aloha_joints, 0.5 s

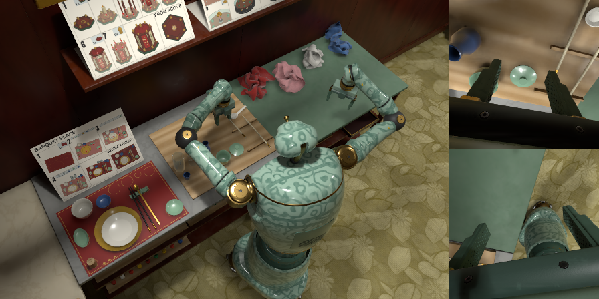R joints 131 80 -86 113 -138 153 -159, 413 -416 233, 2 0 -100, -76 -66 -1, 99. L joints 119 29 -92 87 147 -120 113, 553 136 167, -7 -1 -100, 23 -97 -1, 59. Torso joints 197. Base. Camera -455 572 1627, 49 -22 -84, -36 -93 3
[2.078, 0.501, -1.607, 1.512, 2.559, -2.092, 1.969, 0.54, 2.280, 1.400, -1.493, 1.965, -2.417, 2.669, -2.780, 0.90, 0.197, 0.000, 0.000, 0.000]

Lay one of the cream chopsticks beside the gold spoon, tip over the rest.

[1.980, 0.197, -1.597, 1.138, 2.458, -2.041, 1.865, 0.54, 2.280, 1.400, -1.492, 1.965, -2.416, 2.669, -2.779, 0.90, 0.197, 0.000, 0.000, 0.000]
